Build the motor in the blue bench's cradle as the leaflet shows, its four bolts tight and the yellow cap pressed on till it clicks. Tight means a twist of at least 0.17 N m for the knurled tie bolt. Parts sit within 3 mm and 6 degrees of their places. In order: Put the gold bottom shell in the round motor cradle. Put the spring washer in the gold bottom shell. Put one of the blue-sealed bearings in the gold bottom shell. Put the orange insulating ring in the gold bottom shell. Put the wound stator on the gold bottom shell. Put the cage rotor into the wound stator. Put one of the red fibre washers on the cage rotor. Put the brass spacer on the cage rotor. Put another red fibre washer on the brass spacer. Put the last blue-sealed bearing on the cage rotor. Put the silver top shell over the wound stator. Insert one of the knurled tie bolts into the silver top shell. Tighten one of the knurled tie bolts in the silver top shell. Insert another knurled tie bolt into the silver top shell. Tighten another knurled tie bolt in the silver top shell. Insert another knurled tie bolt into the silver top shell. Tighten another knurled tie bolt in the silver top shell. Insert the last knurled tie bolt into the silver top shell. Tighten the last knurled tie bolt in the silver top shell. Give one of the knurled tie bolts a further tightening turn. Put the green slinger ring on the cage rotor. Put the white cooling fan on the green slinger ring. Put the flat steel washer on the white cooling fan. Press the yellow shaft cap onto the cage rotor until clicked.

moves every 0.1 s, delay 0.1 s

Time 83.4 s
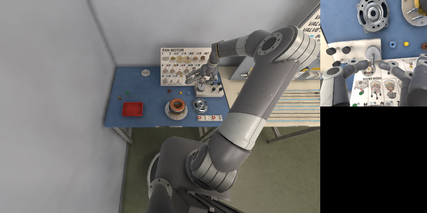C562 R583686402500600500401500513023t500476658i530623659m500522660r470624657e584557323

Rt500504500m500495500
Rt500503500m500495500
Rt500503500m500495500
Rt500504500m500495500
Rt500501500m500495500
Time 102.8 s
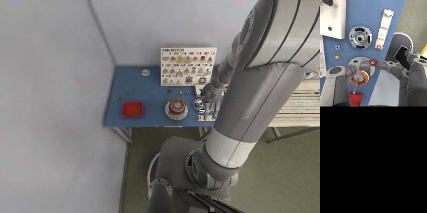C562 R571674350501600500521500402013t500480658i530595677m500517660r470595676e545527294

R452491512499492500500
R452493512500492500500
R453496511500491501500
R456499510500491501500
R463501509500492501500
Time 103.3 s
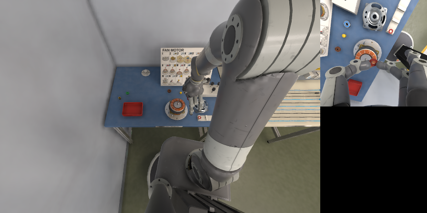C562 R547669355501600500535500406013t500480658i530595677m500517660r470595676e537526291

R473502507500494501500
R484502503
R494501501501499501500
hold
R501499500
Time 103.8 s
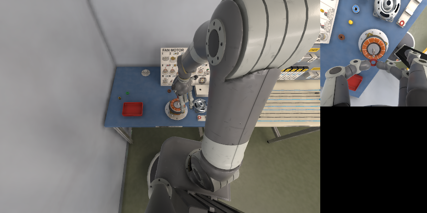C562 R532670359500600500545500410013t500480658i530595677m500517660r470595676e533527292

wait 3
R500500500
hold
hold
R501509500499500500500
R502518501
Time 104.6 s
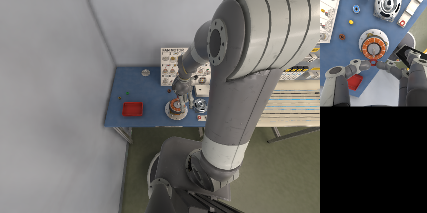C562 R532670359499600500545500411013t500480658i530595677m500517660r470595676e533527292

R502518501
R501512500
R501508499
R501505500
hold
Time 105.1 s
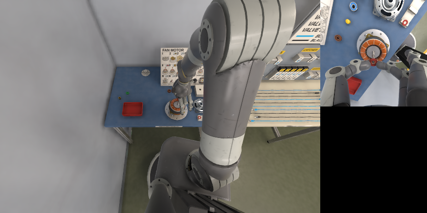C562 R532677359500600499545500411013t500480658i530595677m500517660r470595676e532530299

R500501500
hold
hold
R500509500
R500518499
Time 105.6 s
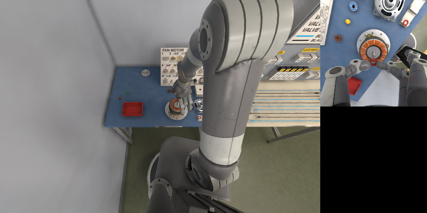C562 R532678359499600499545500411013t500480658i530595677m500517660r470595676e532530299

R500521500
R500518500
R500513500500500500500
R501509500
R500511500
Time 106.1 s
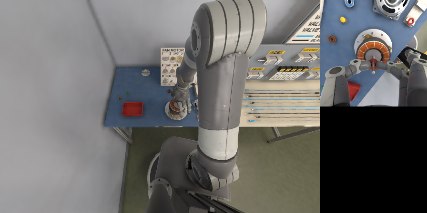C562 R532687359500600499545499411013t500480658i530595677m500517660r470595676e530535307

R500514500
R500513500
R500509500
hold
hold
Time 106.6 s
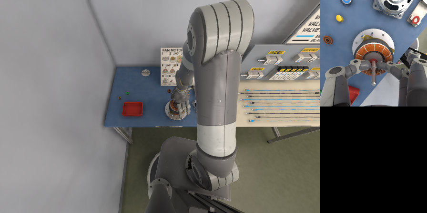C562 R532694359500600499545499411013t500480658i530595677m500517660r470595676e529538311

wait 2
Rt500502499m500496498
Rt500500499m500499500
Rt500498500m500502500
Rt500497500m500503500
Rt500495500i500504498m500506500r500504498
Rt500495500i500516491m500506500r500515492
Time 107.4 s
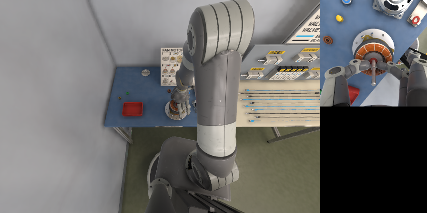C562 R532694359500600499545499411015t500479658i530595677m500518660r470595676e529538311

Ri500519489m500504500r500520489
Ri500519488r500519488
Ri500515489r500515489
Ri500511492r500510492
R500495500i500507494
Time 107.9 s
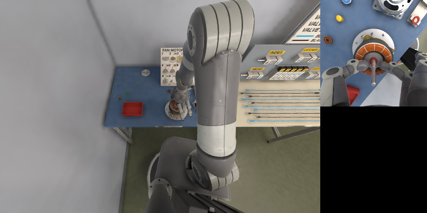C562 R532694359500600499545499411026t500474657i530617663m500523660r470618663e529538311

R500486500r500503497
R500474499r500502498
R500464499i500501499
R500464500
R500472500
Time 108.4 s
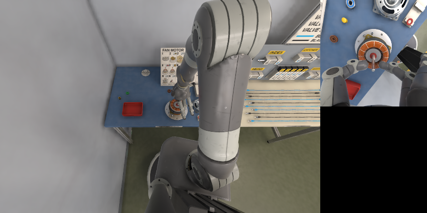C562 R532683359500600500545500411026t500474658i530624657m500523660r470624657e530533303

R500483501
R500493501
hold
hold
hold
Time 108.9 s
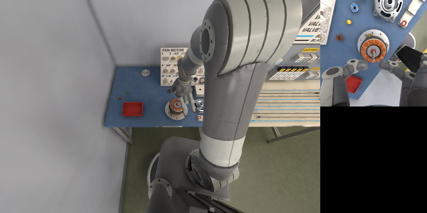C562 R532675359500600499545499411026t500474658i530624657m500523660r470624657e531529297

hold
R491499502500494500500t500499501m500501500
R480498504500488499500
R467498507501482499500t500499500e493502502
R456498510501477499500e491504504
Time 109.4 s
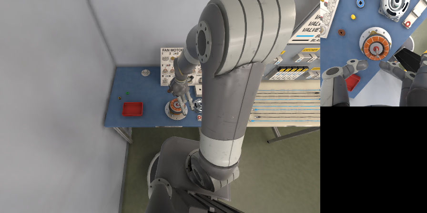C562 R526674360501600499556499417027t500473658i530624657m500524660r470624657e530530297

R451499512501475499500
R448500512501475499500
R448501512502477500500
R448502512502478500500
R448503512501479500500
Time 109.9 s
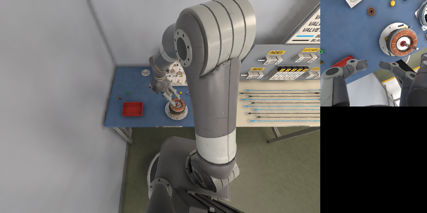C562 R499674367502600502587499450028t500473658i530624657m500524660r470624657e522533300

R448504512501479500500
R448505512502479501500
R448505512502480501500
R449507512502480500500
R448509512502479501500
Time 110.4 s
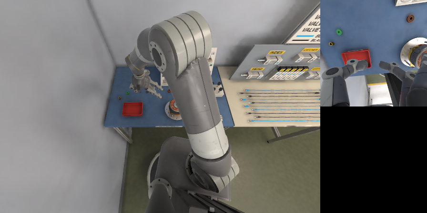C562 R470677373501600505599499488028t500473658i530624657m500524660r470624657e510541307

R449510512501479501500
R450511512501479501500
R451514512502479501500
R451517511502479502500
R453521511502478502500
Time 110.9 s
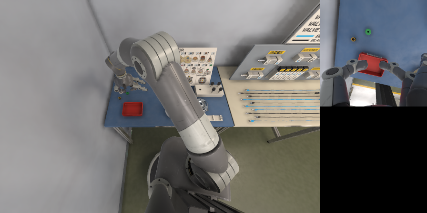C562 R442683380499600507596499529028t500473658i530624657m500524660r470624657e498556315

R456525511502477502500
R461531510502478502500e486540518
R469534508502481502500
R481529506501488502500
R490521503501494501500
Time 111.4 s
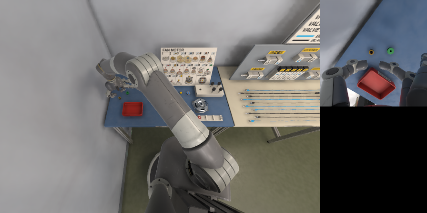C562 R421699384494600507577500564028t500473658i530624657m500524660r470624657e489577323

R496511501
hold
hold
hold
hold
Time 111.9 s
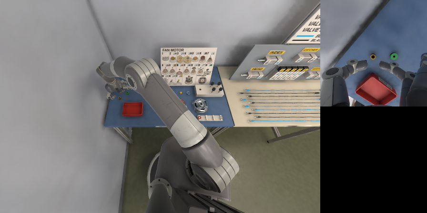C562 R419703385494600507575500566028t500473658i530624657m500524660r470624657e487582325

hold
hold
R500510500
R499521500
R499527500
R500526500
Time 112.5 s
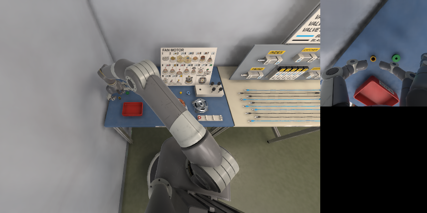C562 R418708385494600507575500566028t500473658i530624657m500524660r470624657e486585326

R501520500
R500512500
R500506500
hold
hold
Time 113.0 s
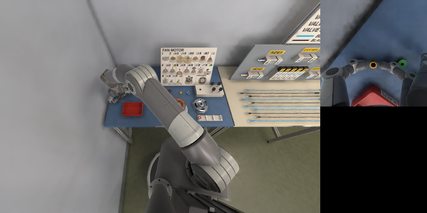C562 R418717385494600507575500566028t500473658i530624657m500524660r470624657e484592327

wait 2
Rt500506500m500495500
hold
Rm500495500
Rt500503500m500497500
Rt500498500
